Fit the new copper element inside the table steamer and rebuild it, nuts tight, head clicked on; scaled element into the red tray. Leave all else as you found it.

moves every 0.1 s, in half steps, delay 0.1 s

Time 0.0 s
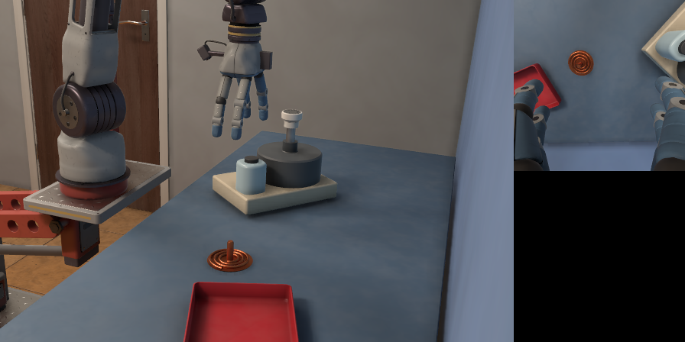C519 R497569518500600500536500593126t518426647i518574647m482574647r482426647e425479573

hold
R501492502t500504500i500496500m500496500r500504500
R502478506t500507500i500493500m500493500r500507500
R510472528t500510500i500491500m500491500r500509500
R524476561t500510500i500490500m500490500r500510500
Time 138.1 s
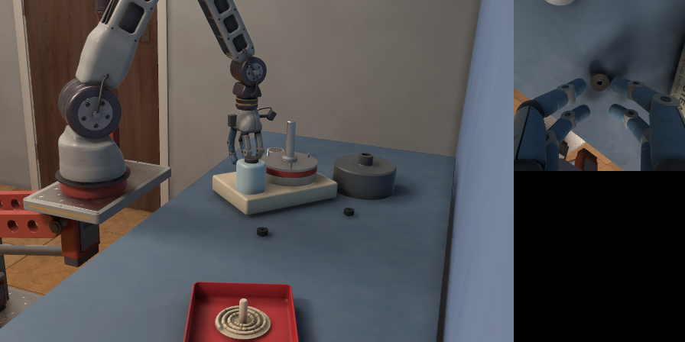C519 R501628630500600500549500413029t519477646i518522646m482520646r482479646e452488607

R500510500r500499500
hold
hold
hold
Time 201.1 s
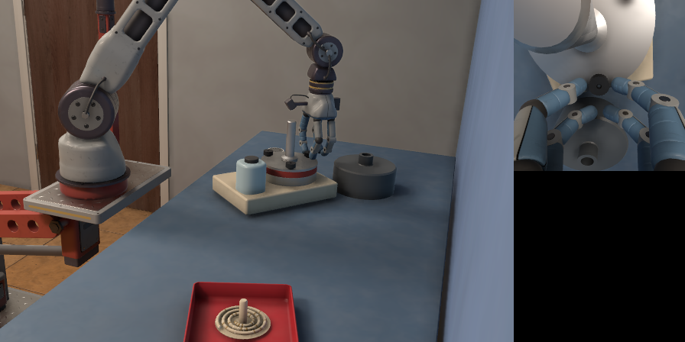C519 R545609601500600500459500591029t519478647i518523647m482513645r482488644e466494593

R489500512500386500500t500501500i500499500r500494502
R485500510500388500500i500498500m500503501
R485500507500402500500t500501500m500502501r500498501
R488498505500424500500
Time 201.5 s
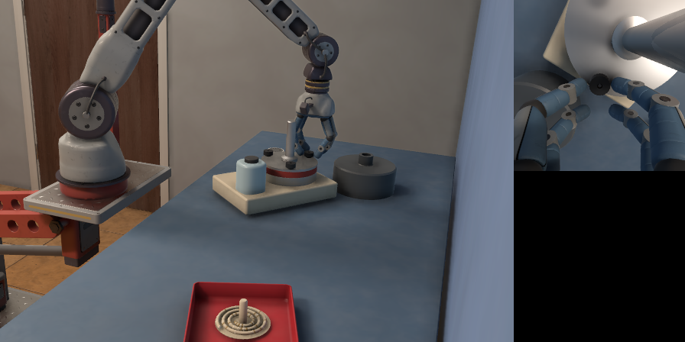C519 R542609603500600500406500534027t519479647i518522647m482520646r482480647e465493594

R494500502500456500500
hold
hold
hold
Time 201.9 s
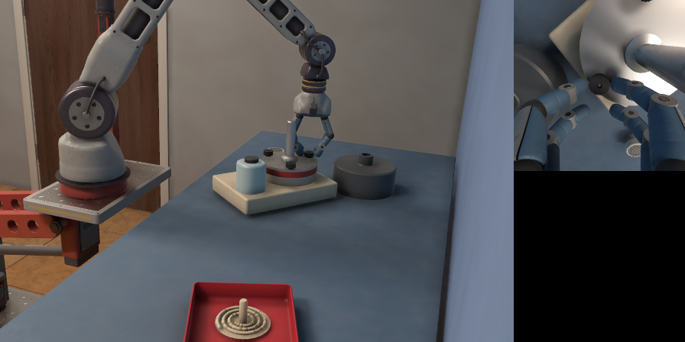C519 R541609604500600500400500508026t519479646i518521647m482520647r482480647e464492594

Rt500503500i500497500m500496500r500504500
Rt500505500i500495500m500495500r500505500
R502500499500502500500i500495500m500495500r500505500
R502500499500504500500t500499500i500500499m500495500r500505500
R503500500500508500500t500502499i500495498m500497499r500503499
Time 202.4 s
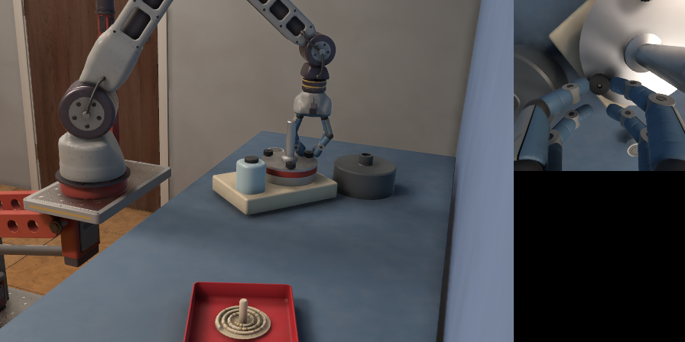C519 R541609604500600500400500509021t519482647i518519647m482516647r482484647e464492594

R503500500500516500500t500507497i500488496m500492496r500508496
R504500499500530500500t500512496i500482494m500487494r500513494
R507500496500548500500t500512496i500482493m500487494r500513494
R512500495500572500500m500492497r500508497
